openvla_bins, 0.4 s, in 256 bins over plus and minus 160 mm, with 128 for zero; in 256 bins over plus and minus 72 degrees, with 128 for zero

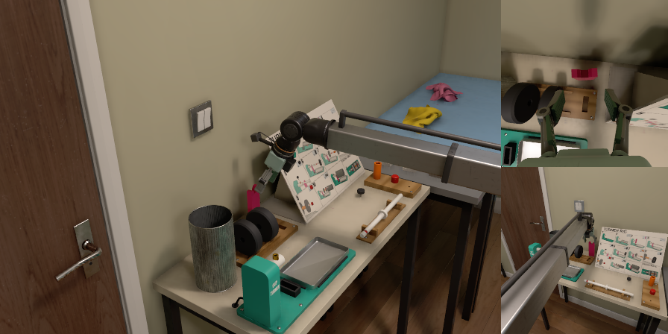R 45 51 1585, -35 72 60, 49 -40 77, 68. Camera 915, -5 -89 -45

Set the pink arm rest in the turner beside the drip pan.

124 132 133 129 128 128 179
